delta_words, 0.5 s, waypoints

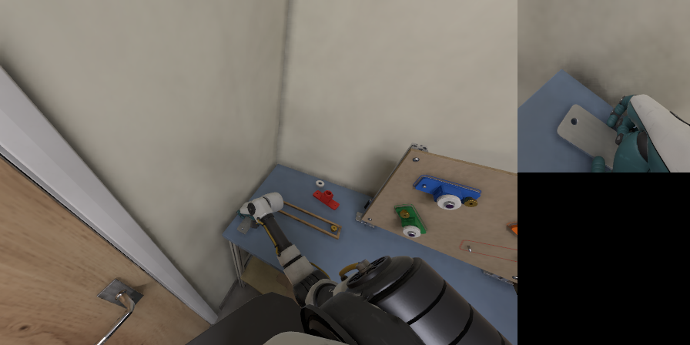R -48 724 452, 0 100 0, -86 0 50, 28, tips 16 17 107, 16 76 108, 6 45 65, -10 42 58, -22 41 52. Base. Head -30 42. Camera 1544, 0 67 74, 100 0 0

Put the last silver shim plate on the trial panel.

R right 2 up 29 away 1 tipaway 2 ccw 1 tipright 1 close 15t501516495i503482493m500500498r500501498l500500499
